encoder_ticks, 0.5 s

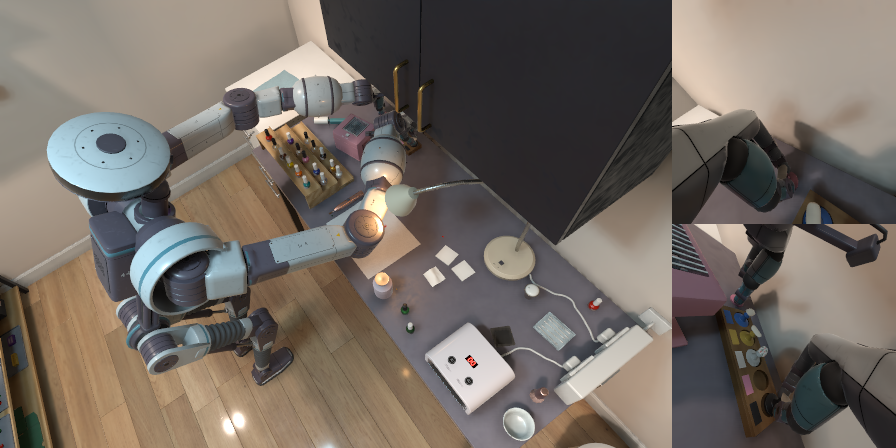R joints 98 21 -71 64 39 -52 13, 1012 -75 52, 23 -25 -94, 86 51 8, 0, tips 22 45 153, 25 70 154, 9 56 79. L joints 107 15 -89 45 44 -65 95, 1055 148 27, 15 -14 -98, -67 -74 0, 0, tips 21 -44 152, 25 -71 154, 9 -54 82. Torso joints 392. Base. Camera 192 -865 1339, 23 47 -85, 75 -64 -16
3162,2286,1239,2772,2491,1457,2194,0,22,45,153,25,70,154,9,56,79,3260,2216,1039,2560,2549,1311,3128,0,21,-44,152,25,-71,154,9,-54,82,392,0,0,2048

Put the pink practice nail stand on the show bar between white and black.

3159,2282,1238,2764,2490,1462,2192,0,24,54,150,26,59,151,9,56,79,3260,2215,1039,2558,2549,1312,3127,0,23,-54,149,26,-62,151,9,-55,79,392,0,0,2048
